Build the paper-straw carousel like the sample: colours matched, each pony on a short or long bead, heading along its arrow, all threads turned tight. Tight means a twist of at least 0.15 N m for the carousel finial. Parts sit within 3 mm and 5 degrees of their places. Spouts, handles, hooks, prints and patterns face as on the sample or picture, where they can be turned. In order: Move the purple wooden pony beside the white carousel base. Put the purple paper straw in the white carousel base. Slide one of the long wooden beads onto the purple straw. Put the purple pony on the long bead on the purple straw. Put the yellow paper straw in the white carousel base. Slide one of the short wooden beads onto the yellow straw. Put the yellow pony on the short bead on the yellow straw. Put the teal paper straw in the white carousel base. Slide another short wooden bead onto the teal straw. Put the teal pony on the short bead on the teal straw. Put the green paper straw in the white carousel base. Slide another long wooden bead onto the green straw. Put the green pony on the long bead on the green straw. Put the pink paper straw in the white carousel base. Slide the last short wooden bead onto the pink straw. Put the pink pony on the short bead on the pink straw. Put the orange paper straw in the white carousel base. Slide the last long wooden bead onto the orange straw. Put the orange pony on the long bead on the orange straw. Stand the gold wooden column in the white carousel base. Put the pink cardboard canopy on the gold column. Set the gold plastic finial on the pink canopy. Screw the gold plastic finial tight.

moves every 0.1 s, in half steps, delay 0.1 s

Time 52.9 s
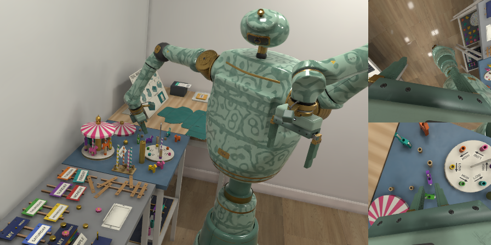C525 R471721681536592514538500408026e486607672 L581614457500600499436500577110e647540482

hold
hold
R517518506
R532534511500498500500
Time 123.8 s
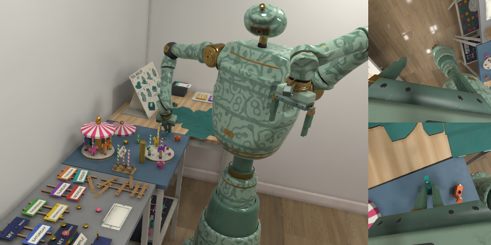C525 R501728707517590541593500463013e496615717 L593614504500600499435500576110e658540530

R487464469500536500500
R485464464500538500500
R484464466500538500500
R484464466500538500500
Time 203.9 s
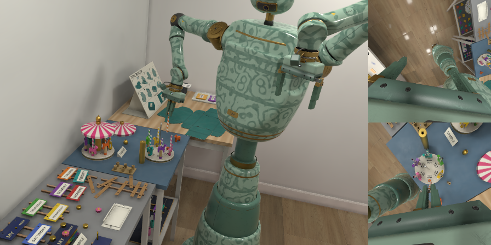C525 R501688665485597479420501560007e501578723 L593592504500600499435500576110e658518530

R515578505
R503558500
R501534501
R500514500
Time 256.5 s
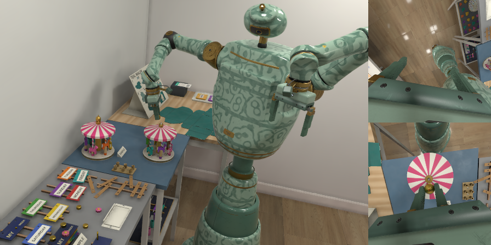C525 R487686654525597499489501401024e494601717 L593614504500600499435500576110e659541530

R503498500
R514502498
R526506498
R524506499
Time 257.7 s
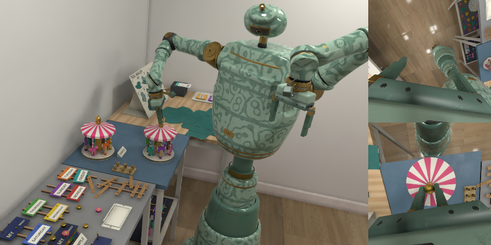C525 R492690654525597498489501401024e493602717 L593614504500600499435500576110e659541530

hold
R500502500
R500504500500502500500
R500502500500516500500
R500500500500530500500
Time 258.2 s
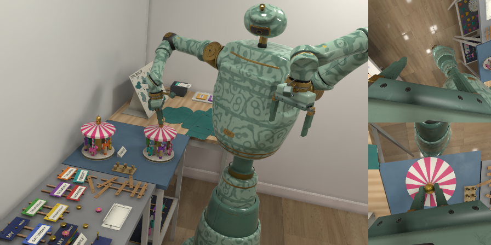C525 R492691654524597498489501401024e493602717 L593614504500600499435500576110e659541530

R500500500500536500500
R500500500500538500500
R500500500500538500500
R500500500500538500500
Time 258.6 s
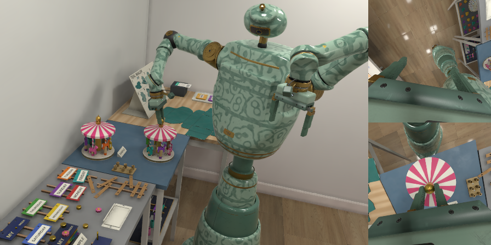C525 R492691654523597492465501406024e495600718 L593614504500600499435500576110e659541530

R500500500500538500500
R500500500500538500500
R500500500500538500500
R500500500500538500500
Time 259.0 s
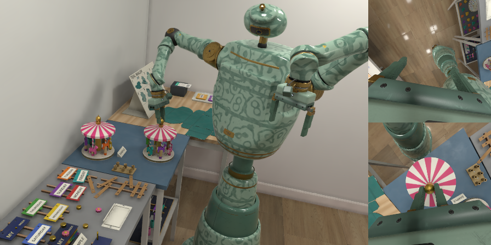C525 R492691654520597486441501420024e496596719 L593614504500600499435500576110e659541530

R500500500500538500500e510494507
R500500500500534500510
R500500500500522500509
R501500501
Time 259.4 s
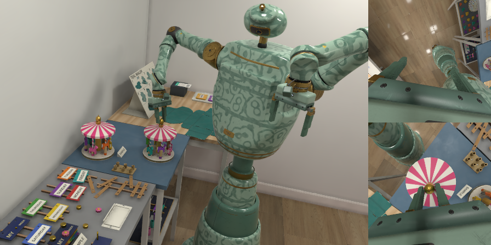C525 R492691654515597482421501439034e498594720 L593614504500600499435500576110e659541530

R501500501511500506500
R501500501522498515500
R501500499526500519500
R499500499525500520500
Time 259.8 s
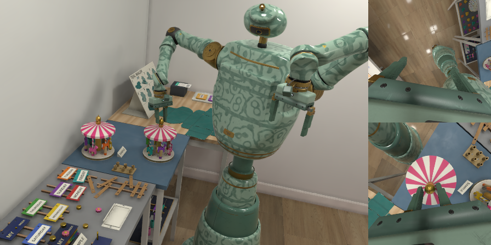C525 R492691654510599489419502441033e497596719 L593614504500600499435501576110e659541530

R497500500517500512500
R499500501507500504500
hold
hold
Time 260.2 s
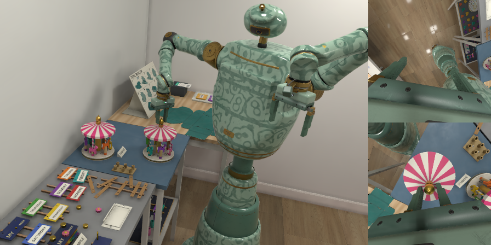C525 R491691654501600501419501441033e494602717 L593614504500600499435500576110e659541530

R500500500500456500500
R500500500500414500500
R500500500500394500500
R500498500500392500500
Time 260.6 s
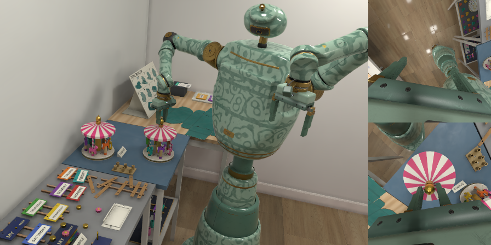C525 R492691654501600501440501420033e494602717 L593614504500600499435500576110e659541530

R500498500500392500500
R500498500500392500500
R501500501500392500500
R501500501500392500500
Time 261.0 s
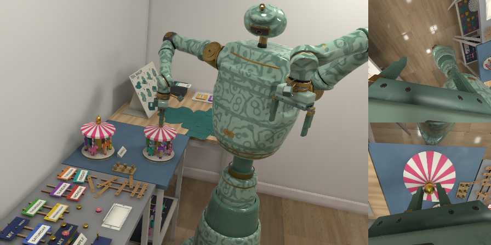C525 R491691654500600501514501401033e494602717 L593614504500600499435500576110e659541530

R500500500500394500500
R500500500500392500500
R500500500500392500500
R500498500500392500500
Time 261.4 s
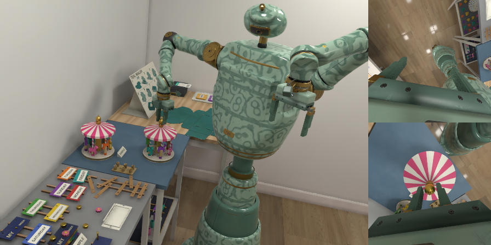C525 R492691654500600500580500440033e494601717 L593614504500600499435500576110e659541530

R500498500500392500500
R501500501500392500500
R501500501500392500500
R500500500500392500500
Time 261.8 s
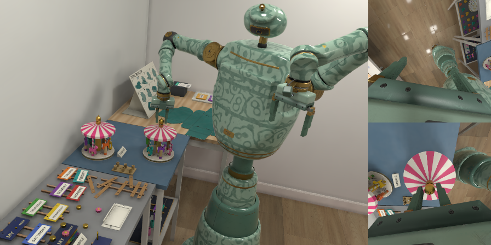C525 R492691654501600500599499514033e494601717 L593614504500600499435500576110e659541530

R500500500501392501500
R500500500501392501500
R500498500500394500500
R500498500500394500500
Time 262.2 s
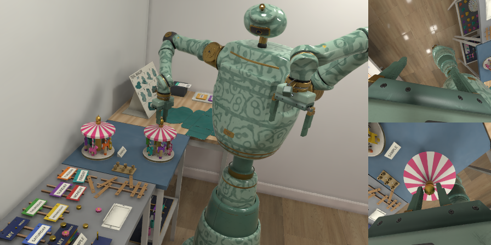C525 R492691654500600501559499580033e494601717 L593614504500600499435500576110e659541530

R500500500500392500500
R501500499500392500500
R500500500500392500500
R500500500500392500500
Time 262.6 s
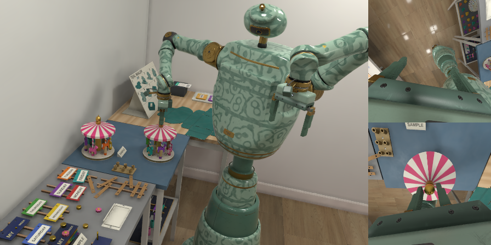C525 R492691654500600501485499599033e494601717 L593614504500600499435500576110e659541530

R501500501500392500500
R501498501500392500500
R500498500500392500500
R500500500500394500500
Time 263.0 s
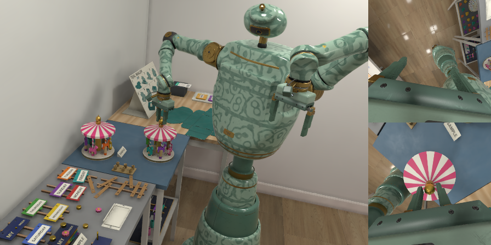C525 R492691654500600501420500559033e494601717 L593614504500600499435500576110e659541530

R500500500500394500500
R500500500500400500500
R500498500500436500500
R500500500500474500500
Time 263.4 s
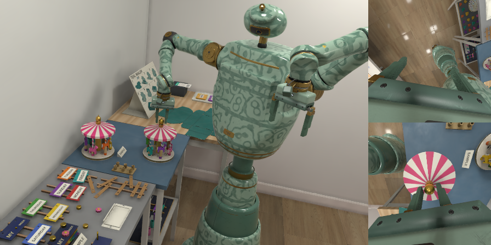C525 R492691654500600501401500488033e494601717 L593614504500600499435500576110e659541530

hold
R501500501501500499494
hold
R500498500500502500494
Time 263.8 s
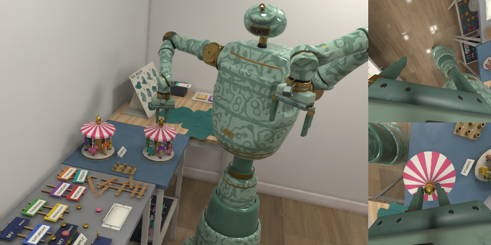C525 R492691654500600501403501476027e494601717 L593614504500600499435500576110e659541530

hold
R501500499500500500494
hold
R501500499497508500500
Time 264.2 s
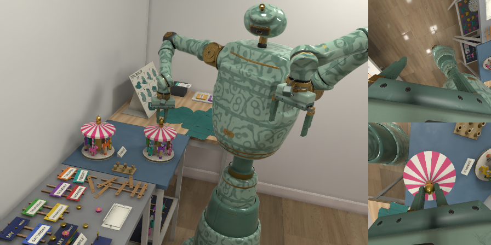C525 R492691654501600501403501477024e494601717 L593614504500600499435500576110e659541530

R501500499499546501500
R500500500500588500500
R500502500500608500500
R500502500500614500500
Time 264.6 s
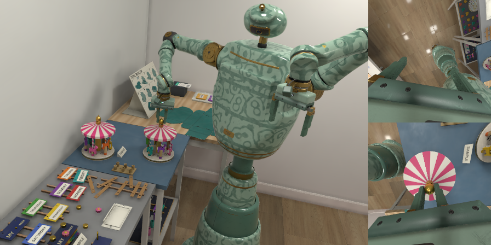C525 R492691654501600501402501519024e494601717 L593614504500600499435500576110e659541530

R500502500500614500500
R500504500500614500500
R500504500500612500500
R500504500500612500500
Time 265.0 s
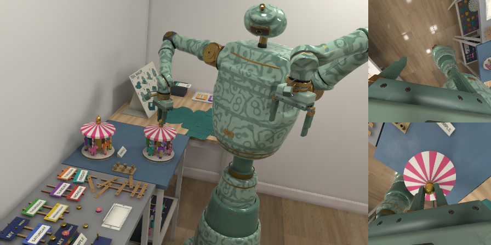C525 R492691654501600501447500585024e494601717 L593614504500600499435500576110e659541530

R500506500500614500500
R500506500500614500500
R500506500500610500500
R499506501500608500500
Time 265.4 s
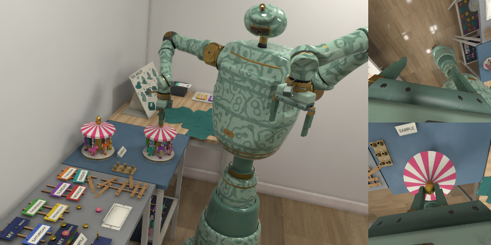C525 R492691654501600500526499597024e494601717 L593614504500600499435500576110e659541530

R499506501500606500500
R499506501500604500500
R499506501500606500500
R499506501500606500500
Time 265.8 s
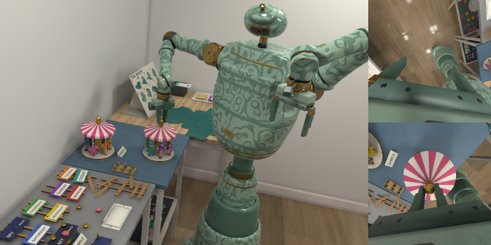C525 R492691654500600500586499551024e494601717 L593614504500600499435500576110e659541530

R499506501500606500500
R500506503500604500500
R501506501500604500500
R501506501500604500500
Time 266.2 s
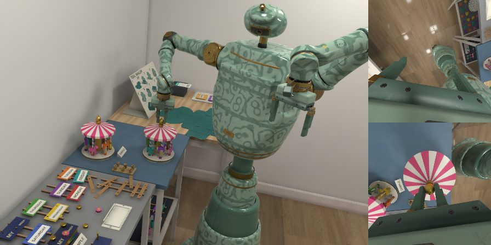C525 R492691654500600500597500477024e494601717 L593614504500600499435500576110e659541530

R501506501500604500500
R501506501500606500500
R501506501499606499500
R501506501499606499500
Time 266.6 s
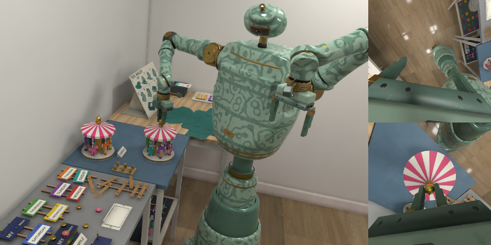C525 R491691654500600501554501416024e493601717 L593614504500600499435500576110e659541530

R501506501500606500500
R501506501501606499500
R501506501499606499500
R501506501499606499500
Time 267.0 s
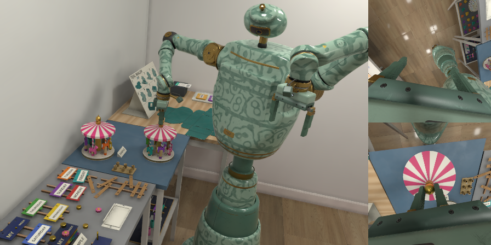C525 R491691654500600501481501402024e493601717 L593614504500600499435500576110e659541530

R503506500500604500500
R503506500500598500500
R501506499499562499500
R501506499499524499500
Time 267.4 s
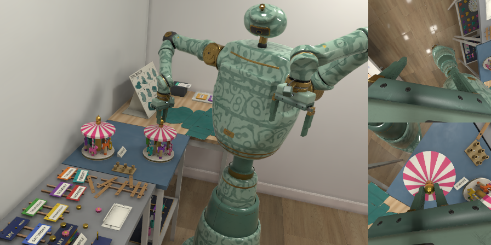C525 R491691654500600501421500438024e493601717 L593614504500600499435500576110e659541530

hold
hold
R500506500500500500510
R501506499500500500509
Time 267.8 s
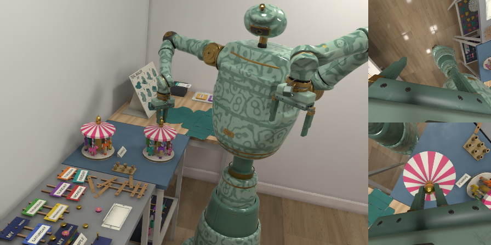C525 R491691654500600500418500442025e494601717 L593614504500600499435500576110e659541530

hold
hold
R500498503500492500500
R500498503500456500500
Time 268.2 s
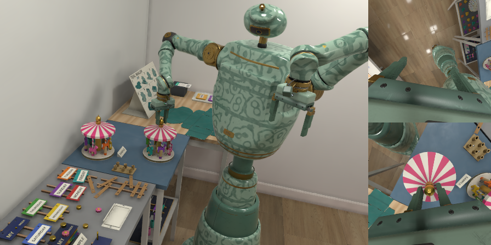C525 R492692654500600500419501442033e493602717 L593614504500600499435500576110e659541530

R500500500500416500500
R500500500500396500500
R500498500500392500500
R500498500500392500500
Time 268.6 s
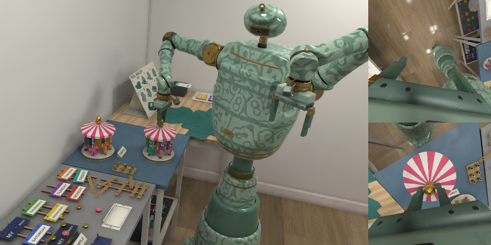C525 R492692654500600500465501406033e493601717 L593614504500600499435500576110e659541530

R500498500500392500500
R500500500500392500500
R500500500500392500500
R500500500500392500500
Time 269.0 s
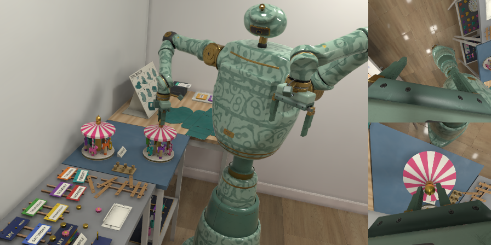C525 R492692654501600500542500409033e493601717 L593614504500600499435500576110e659541530

R500498500500392500500
R501498501500392500500
R501498501501392501500
R500500500501392501500
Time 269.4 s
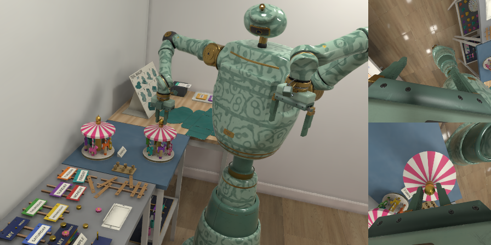C525 R492692654501600500594499466033e493601717 L593614504500600499435500576110e659541530

R501500499500392500500
R500498500500392500500
R500498500500392500500
R500498500500392500500
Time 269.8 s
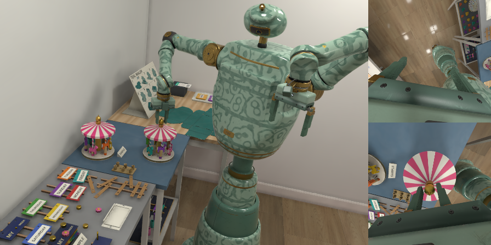C525 R492691654500600501590499543033e493601717 L593614504500600499435500576110e659541530

R500500500500392500500
R500500500500392500500
R500500500500394500500
R501498501500394500500
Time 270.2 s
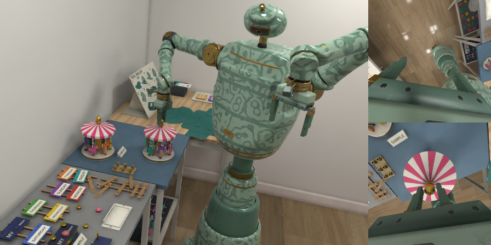C525 R492692654501600501534499594033e493601717 L593614504500600499435500576110e659541530

R501498501500392500500
R500498500500392500500
R500500500500392500500
R500500500500392500500
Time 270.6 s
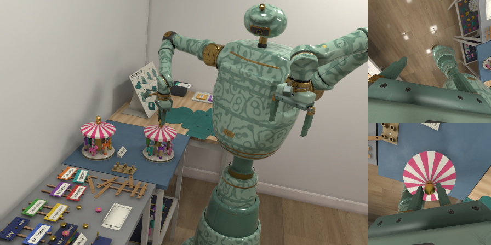C525 R492691654501600501457500590033e493601717 L593614504500600499435500576110e659541530

R500498500500392500500
R500498500500392500500
R500498500500392500500
R500500500500392500500
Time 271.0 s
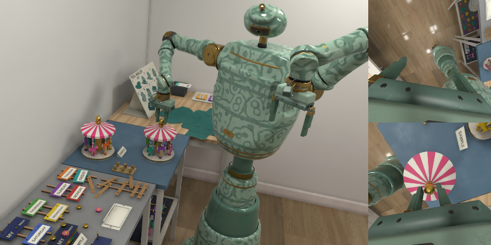C525 R492691654500600501406500534033e493601716 L593614504500600499435500576110e659541530

R501500501500400500500
R500500500499436499500
R500498500
R500498500500496500500
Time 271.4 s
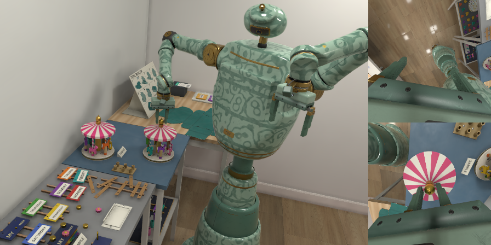C525 R492691654501600501403501477033e493600716 L593614504500600499435500576110e659541530

R500500500500500500494
hold
R500500500500500500494
hold
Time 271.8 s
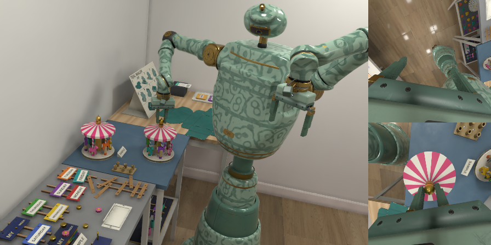C525 R492691654501600501403501476024e493600716 L593614504500600499435500576110e659541530

R500498500500508500494
R500500500500546500500
R500500500500588500500
R500500500500610500500
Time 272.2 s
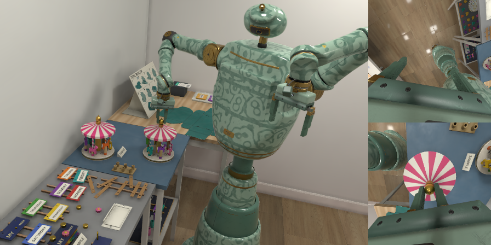C525 R492691654501600501400501498024e493600716 L593614504500600499435500576110e659541530

R500502500500614500500
R500502500500614500500
R500502500500614500500
R500504500500614500500
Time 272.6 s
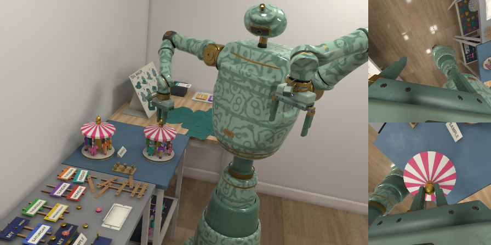C525 R492691654501600500431500572024e493600716 L593614504500600499435500576110e659541530

R500504500500614500500
R500504500500612500500
R500506500500612500500
R500506500500610500500
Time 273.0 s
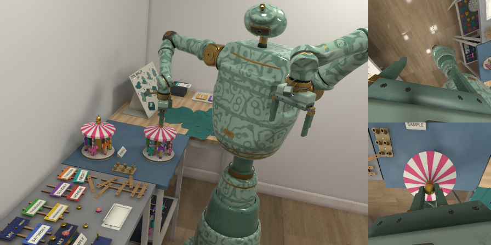C525 R492691654500600500506500600024e493600716 L593614504500600499435500576110e659541530

R500506500500608500500
R500506500500606500500
R500506500500604500500
R500506500500604500500
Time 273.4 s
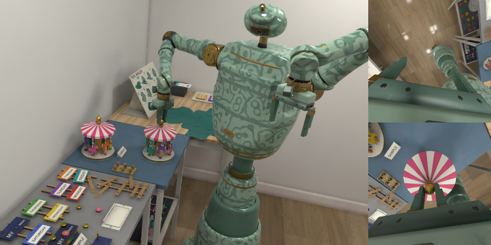C525 R492691654500600500575500567024e493601716 L593614504500600499435500576110e659541530

R500506500500606500500
R500506500499606499500
R500506500499606499500
R501506501500606500500
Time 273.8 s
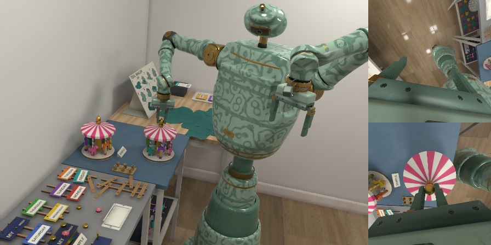C525 R492691654500600500600500496024e493601716 L593614504500600499435500576110e659541530

R501506501500604500500
R501506501500604500500
R501506501499606499500
R500506500499606499500
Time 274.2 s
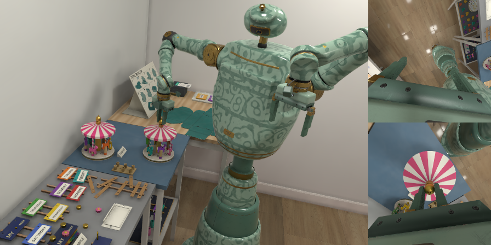C525 R492691654500600501570501428024e493601716 L593614504500600499435500576110e659541530

R500506500500604500500
R501506501500604500500
R501506501499606499500
R501506501499606499500
